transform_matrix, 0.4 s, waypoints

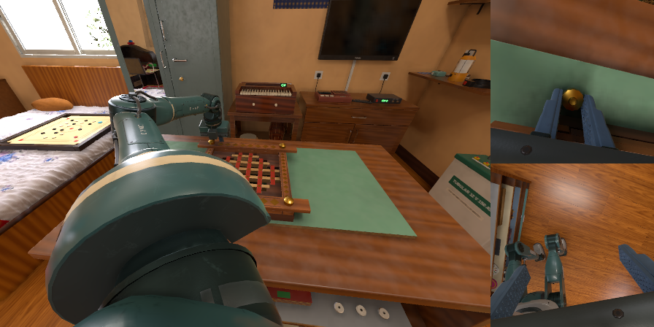R 350 -329 1141, 0 0 -100, 0 -100 0, 110. L 249 779 827, 13 20 -97, 87 -50 1, 25. Base. Head 66 35. Camera 65 80 1229, 34 75 -57, 91 -41 0
right matrix: 1.000 0.000 0.000 0.350 0.000 -1.000 0.000 -0.329 0.000 0.000 -1.000 1.141; gripper: 0.110
left matrix: 0.483 0.866 0.127 0.249 0.842 -0.499 0.204 0.779 0.241 0.009 -0.971 0.827; gripper: 0.025
base: 0.000 0.000 0.000
head: 1.149 0.607

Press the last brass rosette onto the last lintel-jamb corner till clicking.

right matrix: 1.000 0.000 0.000 0.350 0.000 -1.000 0.000 -0.329 0.000 0.000 -1.000 1.142
left matrix: 0.476 0.871 0.122 0.247 0.848 -0.492 0.198 0.777 0.232 0.009 -0.973 0.896; gripper: 0.015
